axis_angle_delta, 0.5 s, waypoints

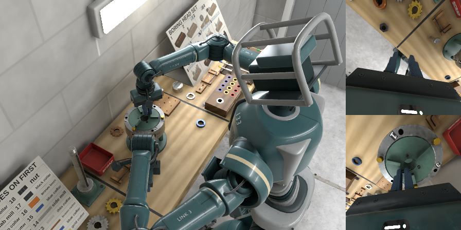R 507 -13 160, 0 0 -100, 56 83 0, 7. L 313 270 199, 0 0 -100, 52 -85 0, 30. Base. Camera -70 725 1219, 35 -55 -76, -85 -53 0

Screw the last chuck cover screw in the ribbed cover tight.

right position: -0.1 0.0 0.1; rotation: 0.01 0.00 -1.00 66.2; gripper: 0.0
left position: 0.0 0.0 0.0
base: 0.0 0.0 0.0
